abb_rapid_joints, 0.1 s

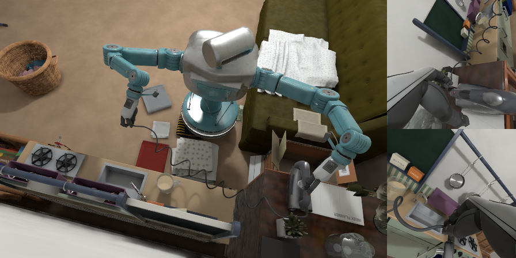R joints 141 76 -86 130 66 -87 65, 589 -337 857, 20 -5 -98, 95 -23 20, 2, tips 16 36 126, 22 51 126, 4 53 124. L joints -27 117 78 63 108 -78 -40, 677 484 915, 14 19 -97, -80 60 0, 80, tips 16 1 124, 21 -94 126, 4 -94 125. Torso joints 6. Camera 1023 14 1798, -46 -6 -89, -23 97 5
T_ROB_R: MoveAbsJ [140.7,75.6,-85.8,129.5,66.0,-87.0,65.2], vmax, fine, tool0;
T_ROB_R: g_MoveTo 1.8;
T_ROB_R: Set_thumb [16.5,35.6,126.0];
T_ROB_R: Set_index [22.0,51.4,126.0];
T_ROB_R: Set_middle [3.8,53.5,124.2];
T_ROB_L: MoveAbsJ [-26.6,117.4,78.4,63.3,107.8,-77.9,-39.9], vmax, fine, tool0;
T_ROB_L: g_MoveTo 80.4;
T_ROB_L: Set_thumb [15.5,1.1,124.2];
T_ROB_L: Set_index [20.9,-94.2,125.7];
T_ROB_L: Set_middle [4.4,-94.5,125.5];
Set_torso [6.3];

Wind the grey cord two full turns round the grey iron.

T_ROB_R: MoveAbsJ [140.7,75.6,-85.8,129.5,66.1,-87.0,65.1], vmax, fine, tool0;
T_ROB_R: g_MoveTo 0.0;
T_ROB_R: Set_thumb [19.0,70.1,110.8];
T_ROB_R: Set_index [18.7,30.1,116.5];
T_ROB_R: Set_middle [4.7,48.1,120.5];
T_ROB_L: MoveAbsJ [-32.0,122.8,82.1,46.7,120.9,-88.2,-73.5], vmax, fine, tool0;
T_ROB_L: g_MoveTo 80.0;
T_ROB_L: Set_thumb [15.6,1.0,124.2];
T_ROB_L: Set_index [20.8,-93.7,125.6];
T_ROB_L: Set_middle [4.4,-94.7,125.5];
